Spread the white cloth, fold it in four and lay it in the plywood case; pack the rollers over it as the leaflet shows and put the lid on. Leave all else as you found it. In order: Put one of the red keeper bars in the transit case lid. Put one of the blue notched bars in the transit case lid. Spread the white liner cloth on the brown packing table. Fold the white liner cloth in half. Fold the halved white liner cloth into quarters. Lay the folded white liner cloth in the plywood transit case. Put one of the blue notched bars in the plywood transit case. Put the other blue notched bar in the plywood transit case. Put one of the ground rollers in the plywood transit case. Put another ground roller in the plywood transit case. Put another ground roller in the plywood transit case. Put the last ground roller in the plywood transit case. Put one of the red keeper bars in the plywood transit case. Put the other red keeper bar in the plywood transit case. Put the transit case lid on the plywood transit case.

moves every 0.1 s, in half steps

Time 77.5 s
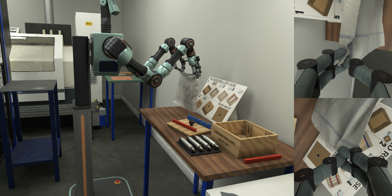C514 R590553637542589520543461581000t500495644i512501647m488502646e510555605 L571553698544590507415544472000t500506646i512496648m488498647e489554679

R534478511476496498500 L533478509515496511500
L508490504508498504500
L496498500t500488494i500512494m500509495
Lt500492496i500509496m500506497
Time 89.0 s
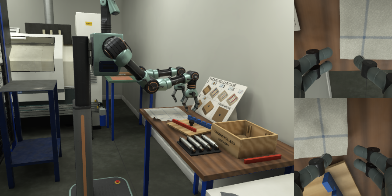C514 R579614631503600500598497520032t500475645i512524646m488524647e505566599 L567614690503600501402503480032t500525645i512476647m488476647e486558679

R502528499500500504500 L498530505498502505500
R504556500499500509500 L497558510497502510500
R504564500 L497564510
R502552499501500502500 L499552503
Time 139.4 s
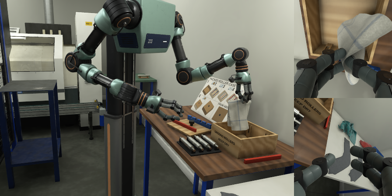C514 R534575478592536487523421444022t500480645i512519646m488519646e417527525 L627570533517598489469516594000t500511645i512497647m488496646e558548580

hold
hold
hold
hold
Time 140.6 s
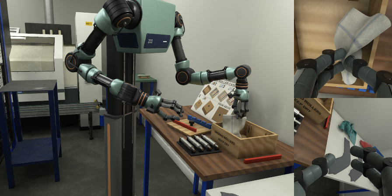C514 R534575478592536487523421444022t500480645i512519646m488519646e417527525 L624595536502600498468503595000t500511645i512497647m488496646e558549581

L508578469497500503500
L511572455493500498500
L516566445490500497500
L519558442490500495500
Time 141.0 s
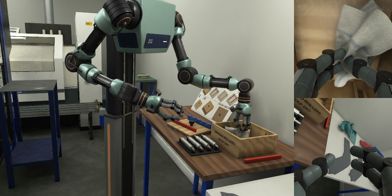C514 R534575478592536487523421444022t500480645i512519646m488519646e417527525 L627611527501600495468505594000t500511645i512497647m488496646e560546575

L520554439490500495500
L518546444490500495500
L515536454490500495500
L507518474
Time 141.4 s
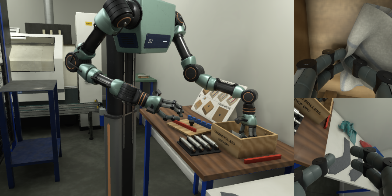C514 R534575478592536487523421444022t500480645i512519646m488519646e417527525 L631622515504599488468513594000t500511645i512497647m488496646e567541567

L501504491
hold
hold
hold
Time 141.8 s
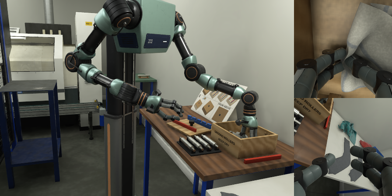C514 R534575478592536487523421444022t500480645i512519646m488519646e417527525 L631622514505599487468514594000t500511645i512497647m488496646e567541567

Lt500484492i500513493m500511494
Lt500491496i500505496m500504497
Lt500502499i500492499m500492499
Lt500508500i500486500m500486500
Lt500510501i500486500m500486500
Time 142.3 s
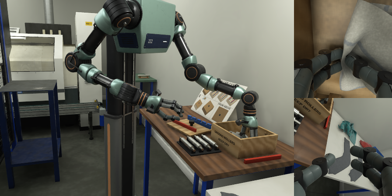C514 R534575478592536487523421444022t500480645i512519646m488519646e417527525 L631622514505599487468514594005t500513644i512491646m488490646e567541567

Lt500507501m500491501
Li500496501m500497501
hold
hold
Lt500500501i500501500
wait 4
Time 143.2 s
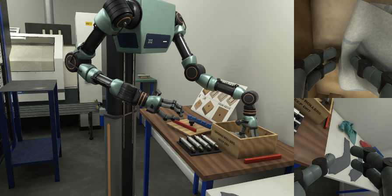C514 R534575478592536487523421444022t500480645i512519646m488519646e417527525 L631622514505599487468514594020t500519646i512482647m488482647e567541567

L498470505t500501500
L496442508
L497430510
L498430511
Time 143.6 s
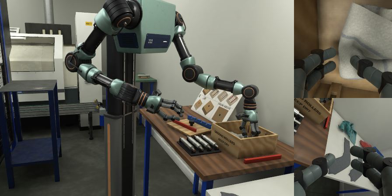C514 R534575478592536487523421444022t500480645i512519646m488519646e417527525 L631613515505599487468514594020t500520646i512482647m488482647e564543569

L505428513499500498500
L513426512
L518428513497500499500
L519432512
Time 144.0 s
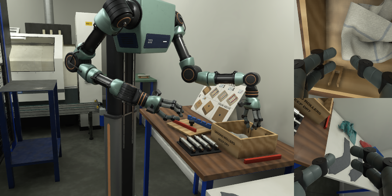C514 R534575478592536487523421444022t500480645i512519646m488519646e417527525 L633600517506599486468515594020t500520646i512482647m488482647e564544571

L512456508
hold
hold
hold
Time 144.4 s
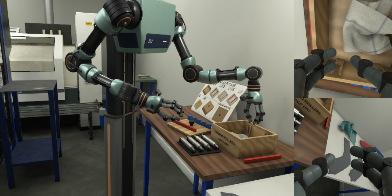C514 R534575478592536487523421444022t500480645i512519646m488519646e417527525 L635592518506599485468516593020t500520646i512482647m488482647e566543571

L493506509501476502500t500497499i500503499m500502499
L489516515502452506500t500491497i500507498m500506498
L485520518502440510500t500496499i500503499m500503499
L488520519502438510500t500492497i500506498m500506498
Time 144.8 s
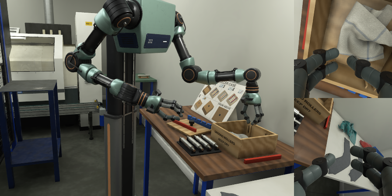C514 R534575478592536487523421444022t500480645i512519646m488519646e417527525 L633595520506599488443513581011t500514644i512486646m488486646e565544572

L488520519503440507500t500500501i500501500m500500501
L485520518504440505500t500496499i500504499m500503499
L485518518504440505500t500505502i500497501m500498501
L487518518502440506500m500498501
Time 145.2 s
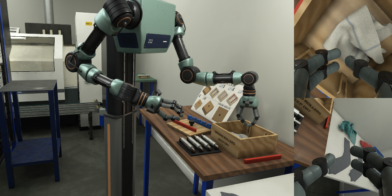C514 R534575478592536487523421444022t500480645i512519646m488519646e417527525 L631600524505600493413508549006t500512644i512489645m488487645e562545573

L485520518502440506500
L485520518504440505500i500498501
L487518518503440503500
L487518518505438502500
